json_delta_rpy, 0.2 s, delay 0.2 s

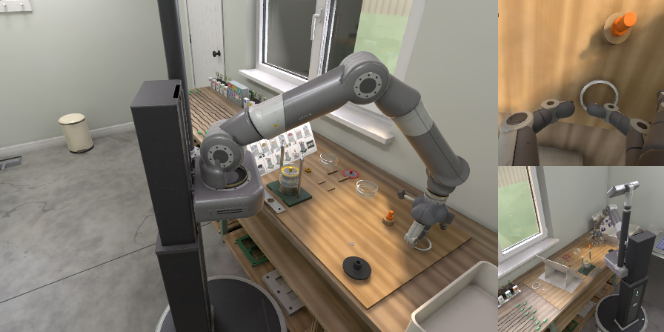R 677 -116 47, -1 0 -100, 87 49 -1, 18, tips 0 -22 158, 30 124 157, 0 19 160, -30 125 157. Base. Camera 26 -730 780, 12 84 -53, 99 -14 0

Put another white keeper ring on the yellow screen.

{}
